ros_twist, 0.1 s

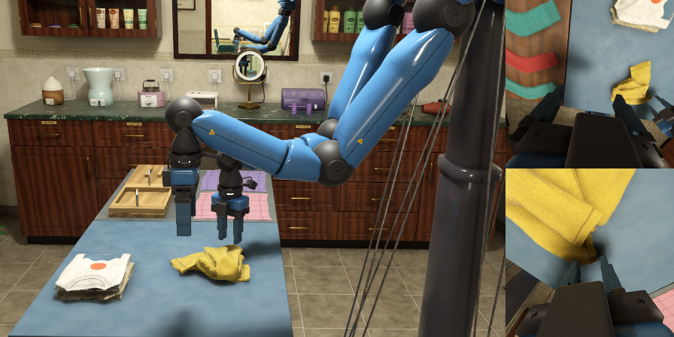R 497 -45 47, 0 0 -100, 85 -53 0, 39. L 583 248 221, 0 0 -100, 0 -100 0, 94. Base. Camera 473 1234 644, -3 -95 -30, -100 2 2

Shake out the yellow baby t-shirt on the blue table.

right_twist: {linear: {x: 0.003, y: -0.003, z: -0.060}, angular: {x: 0.00, y: 0.00, z: 0.00}}
right_gripper: {position: 0.039}
left_twist: {linear: {x: 0.000, y: 0.000, z: 0.000}, angular: {x: 0.00, y: 0.00, z: 0.00}}
left_gripper: {position: 0.094}
cmd_vel: {linear: {x: 0.000, y: 0.000}, angular: {z: 0.00}}
